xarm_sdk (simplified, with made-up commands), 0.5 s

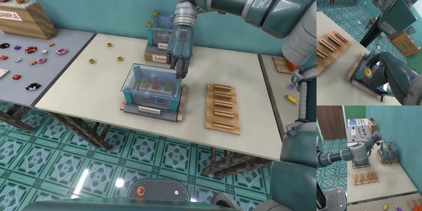R 497 -68 120, 0 1 -100, -99 14 0, 34, tips 15 24 124, 24 72 126, 6 74 126, -10 41 66, -21 39 60. Base. Head 2 57. Camera 124 0 453, 55 2 -84, 4 -100 0
arm.set_servo_cartesian([497.1, -67.6, 119.7, 179.8, 0.7, -98.0])
arm.set_gripper_position(303)
arm.move_thumb(15.0, 23.5, 124.0)
arm.move_index(24.2, 72.0, 125.7)
arm.move_middle(6.5, 73.5, 125.8)
arm.move_ring(-9.7, 40.6, 66.2)
arm.move_little(-21.3, 39.2, 59.6)
base.move(0.0, 0.0, 0.0)
head.move(2.2, 56.8)

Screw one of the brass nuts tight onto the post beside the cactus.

arm.set_servo_cartesian([497.6, -67.9, 117.0, 179.8, 0.3, -79.3])
arm.set_gripper_position(277)
arm.move_thumb(15.2, 23.6, 124.0)
arm.move_index(24.0, 70.0, 125.7)
arm.move_middle(6.5, 69.9, 125.7)
arm.move_ring(-9.7, 40.6, 66.3)
arm.move_little(-21.1, 39.3, 59.5)
base.move(0.2, 0.2, 0.0)
head.move(2.1, 56.8)
